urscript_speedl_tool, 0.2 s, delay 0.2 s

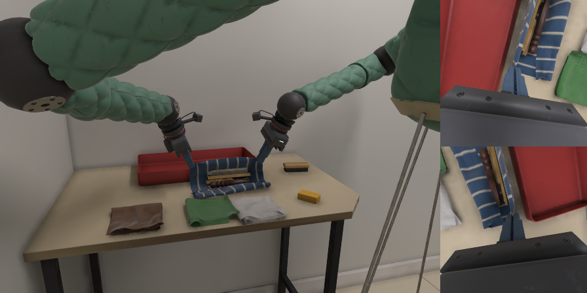R 138 334 1001, -41 90 17, -17 -26 95, 3. L -97 333 952, 31 90 31, 29 22 -93, 2. Base. Camera 417, 0 28 96, 100 0 0

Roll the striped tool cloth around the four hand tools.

speedl(in_tool([0.000, -0.019, -0.003, -0.10, 0.00, -0.05]), a=5) # right
rq_move(255) # right
speedl(in_tool([-0.002, 0.018, -0.001, 0.08, 0.01, 0.00]), a=5) # left
rq_move(255) # left
set_base([0.000, 0.000, 0.00])
